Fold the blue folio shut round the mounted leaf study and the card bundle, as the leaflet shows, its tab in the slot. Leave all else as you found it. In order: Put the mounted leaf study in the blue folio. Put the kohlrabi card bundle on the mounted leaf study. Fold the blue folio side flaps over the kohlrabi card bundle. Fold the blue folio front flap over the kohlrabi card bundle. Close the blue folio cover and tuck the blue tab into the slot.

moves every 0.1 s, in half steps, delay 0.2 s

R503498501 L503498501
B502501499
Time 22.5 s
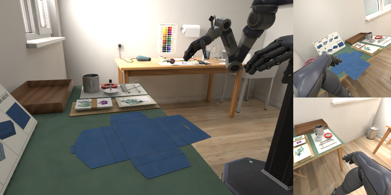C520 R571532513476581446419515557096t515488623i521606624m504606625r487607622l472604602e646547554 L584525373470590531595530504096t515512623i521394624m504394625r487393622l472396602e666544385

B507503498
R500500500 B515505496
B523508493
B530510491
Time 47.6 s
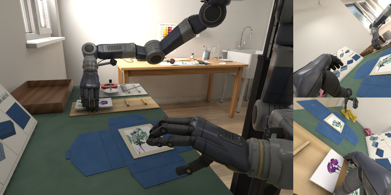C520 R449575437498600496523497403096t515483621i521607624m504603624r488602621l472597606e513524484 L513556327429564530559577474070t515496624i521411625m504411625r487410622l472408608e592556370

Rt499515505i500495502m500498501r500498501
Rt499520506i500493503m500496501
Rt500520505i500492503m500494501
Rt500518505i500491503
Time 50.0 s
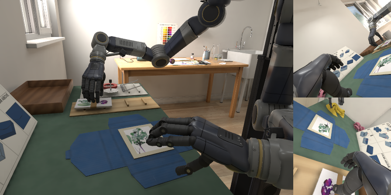C520 R454564430497600498499498400071t515504624i521591625m504588626r488589622l473589608e520529490 L513556327429564530559577474070t515496624i521411625m504411625r487410622l472408608e592556370

R484512523500486500500r500512497l499510494
R485512522500486500500
R487510520500488500500
R489508517500490500500t500499500i500501500
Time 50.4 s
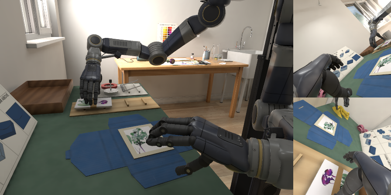C520 R451567435498600498510498401096t515482619i521612621m504613622r488612618l472610598e516526489 L513556327429564530559577474070t515496624i521411625m504411625r487410622l472408608e592556370

R493506514500492500500
R495504510501494502500t500498498i500502498m500502498r500502499l500502499
hold
Rt500498499r500502499
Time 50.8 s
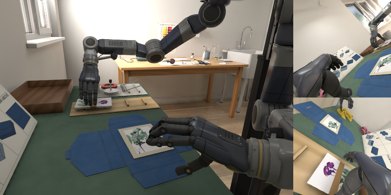C520 R448569439498600497518498402096t515481619i521613620m504613622r488614617l471611598e513523487 L513556327429564530559577474070t515496624i521411625m504411625r487410622l472408608e592556370

R502498499500500500500t501499500i500501500
R500504500t500499500
R501518502
R503530501
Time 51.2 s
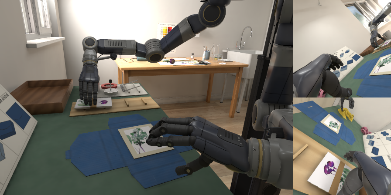C520 R448569439498600498519498402096t516479618i521615619m504615620r488616616l472611597e513523487 L513556327429564530559577474070t515496624i521411625m504411625r487410622l472408608e592556370

R503528501
R503520501
hold
hold
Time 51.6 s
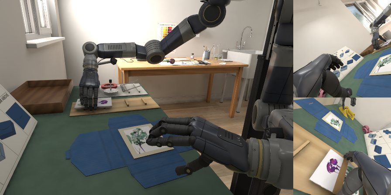C520 R448575439498600498519498402096t515479618i521615619m504615620r488616616l472611597e513524486 L513556327429564530559577474070t515496624i521411625m504411625r487410622l472408608e592556370

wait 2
Rt500502502i500497502m500498502r500498501l500496503
Rt500511506i500489506m500490506r500489505l500486509
Ri500488506m500488505r500488505l500486508
Rt500514504i500486504m500487503r500490504l501490506
